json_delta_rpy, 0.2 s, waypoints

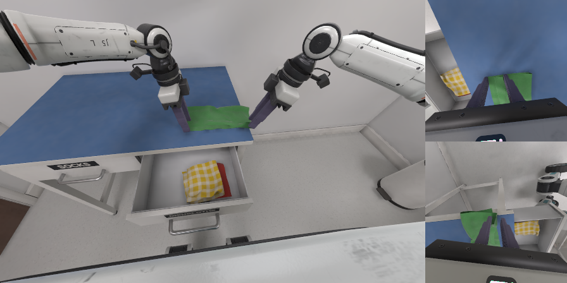R 493 -193 797, 10 33 -94, -96 29 0, 26. L 531 39 777, -1 -14 -99, 100 -7 0, 44. Base. Head -7 52. Camera 145 -9 1148, 62 -7 -78, -12 -99 0

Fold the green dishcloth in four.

{"right": {"position": {"x": 0.8, "y": 2.9, "z": -7.9}}, "left": {"position": {"x": -2.4, "y": -0.8, "z": 1.1}}, "base": {"forward": 0.1, "left": 0.0, "turn_left": 0.0}}
